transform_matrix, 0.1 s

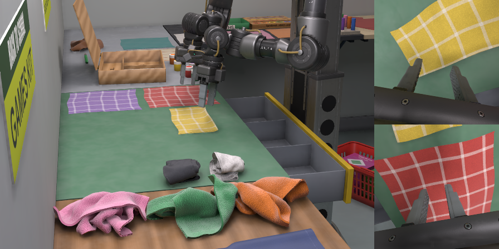R 322 -142 871, 14 -3 -99, 96 -22 15, 30. L 366 115 871, 18 5 -98, -79 -59 -17, 50. Base. Camera 1101 1709 1437, -36 -87 -34, -92 39 -1
right matrix: 0.223 0.964 0.143 0.322 0.975 -0.220 -0.033 -0.142 0.000 0.147 -0.989 0.871; gripper: 0.030
left matrix: 0.589 -0.787 0.184 0.366 -0.805 -0.591 0.046 0.115 0.072 -0.175 -0.982 0.871; gripper: 0.050
base: 0.000 0.000 0.000

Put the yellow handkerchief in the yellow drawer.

right matrix: 0.221 0.967 0.127 0.326 0.975 -0.219 -0.031 -0.160 -0.002 0.131 -0.991 0.872; gripper: 0.031
left matrix: 0.685 -0.713 0.151 0.370 -0.725 -0.687 0.046 0.106 0.071 -0.141 -0.987 0.873
